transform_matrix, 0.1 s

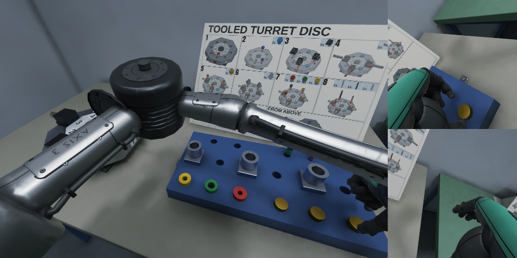R 372 -401 307, 0 1 -100, 90 -43 0, 96, tips 15 -12 123, 21 106 124, 4 106 125, -13 107 122, -28 104 102. L 367 -234 46, 1 1 -100, -86 51 0, 25, tips 15 -19 124, 15 -74 125, 6 -44 74, -10 -41 66, -21 -39 60. Base. Head 17 32. Camera 153 26 384, 72 25 -65, 29 -96 -5
right matrix: 0.426 0.905 -0.001 0.372 0.905 -0.426 0.007 -0.401 0.006 -0.004 -1.000 0.307; gripper: 0.096; thumb: 0.015 -0.012 0.123; index: 0.021 0.106 0.124; middle: 0.004 0.106 0.125; ring: -0.013 0.107 0.122; little: -0.028 0.104 0.102
left matrix: -0.508 -0.861 0.008 0.367 -0.861 0.509 0.009 -0.234 -0.012 -0.003 -1.000 0.046; gripper: 0.025; thumb: 0.015 -0.019 0.124; index: 0.015 -0.074 0.125; middle: 0.006 -0.044 0.074; ring: -0.010 -0.041 0.066; little: -0.021 -0.039 0.060
base: 0.000 0.000 0.000
head: 0.300 0.555

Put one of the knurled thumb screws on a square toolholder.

right matrix: 0.426 0.905 -0.001 0.372 0.905 -0.426 0.008 -0.401 0.007 -0.004 -1.000 0.307
left matrix: -0.509 -0.861 0.008 0.367 -0.861 0.509 0.008 -0.235 -0.011 -0.003 -1.000 0.042; middle: 0.006 -0.044 0.075
